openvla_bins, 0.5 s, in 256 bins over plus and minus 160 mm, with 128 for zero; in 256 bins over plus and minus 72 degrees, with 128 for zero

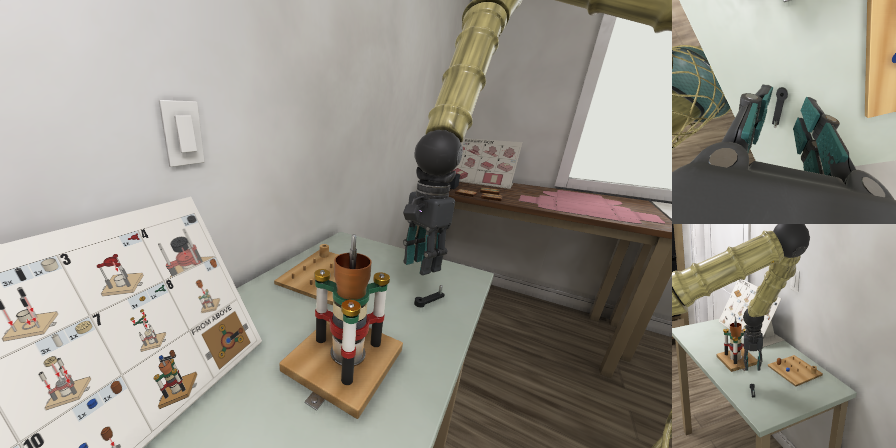R 190 79 673, -3 94 35, -46 -32 83, 40. Base. Camera 423, 3 -94 -35

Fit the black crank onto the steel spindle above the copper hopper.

130 166 146 128 122 125 92 128 128 128
